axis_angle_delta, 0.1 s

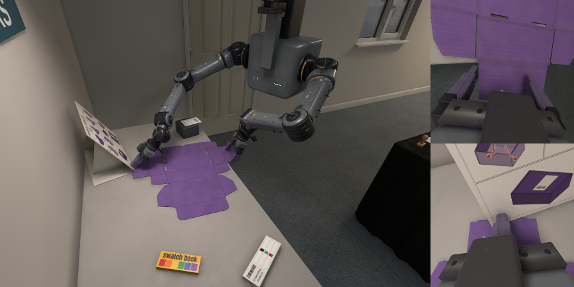R 734 -296 29, 69 -27 -67, -37 -93 0, 0. L 304 -32 17, 27 -32 -91, -55 -83 13, 94. Base. Camera 1089 632 760, -59 -59 -55, -71 70 2

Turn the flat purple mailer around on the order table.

right position: 0.6 0.0 -0.2; rotation: 0.52 0.39 0.76 0.5
left position: -0.2 -0.8 0.2; rotation: -0.74 0.31 -0.60 1.2
base: 0.0 0.0 0.0
